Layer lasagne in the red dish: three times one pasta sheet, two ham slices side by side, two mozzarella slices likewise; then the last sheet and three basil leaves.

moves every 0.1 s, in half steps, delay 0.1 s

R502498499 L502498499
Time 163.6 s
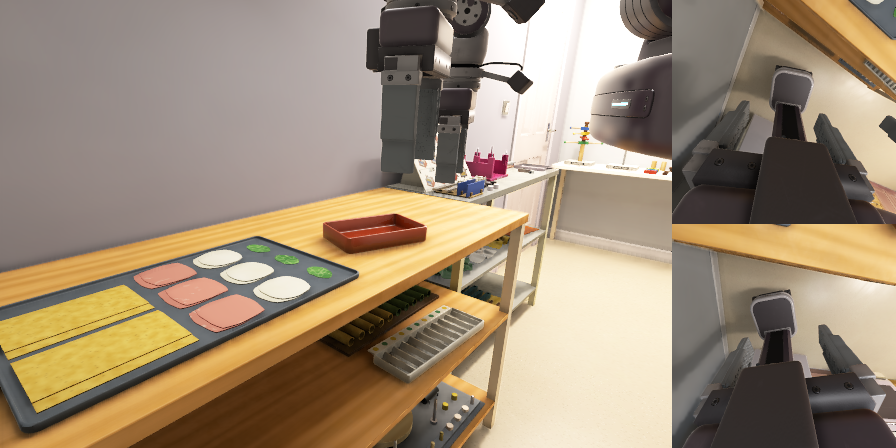C517 R545530410499600500539500592094e565406405 L519517351500600500539500592094e546399330

B500500498
B501501492
B503503483
B504504475
B505505467
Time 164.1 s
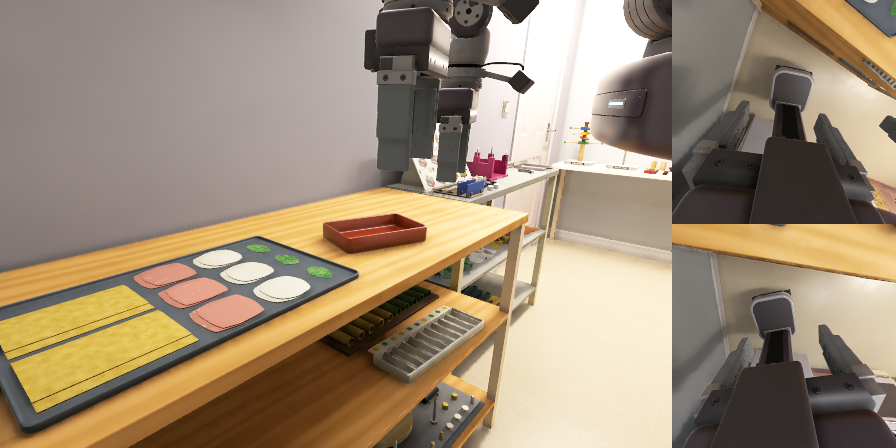C517 R547530412499600500543500590094e566406406 L518517354500600500544500590094e544399332

B507505459
B508506452
B509508446
B510509440
B511509434
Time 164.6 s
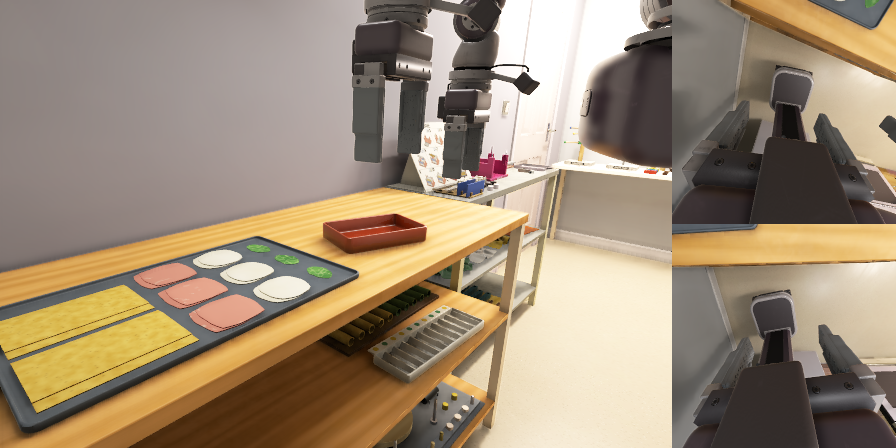C517 R556530422499600500562500579094e573406411 L515517371500600500562500579094e537399343

B511509429
B512510425
B513510422
B514511420
B514511419
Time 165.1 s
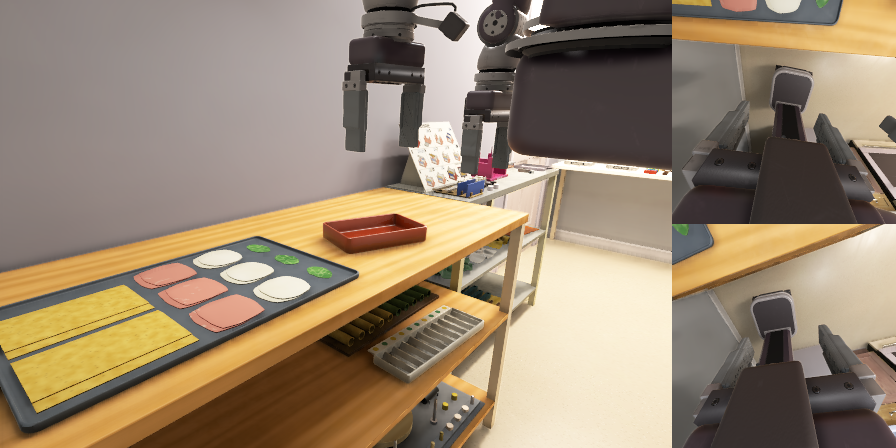C517 R570530430499600500580500560094e584406417 L517517392500600500580500560094e530399361

B514511418
B513511418
B513511419
B513511420
B513510424
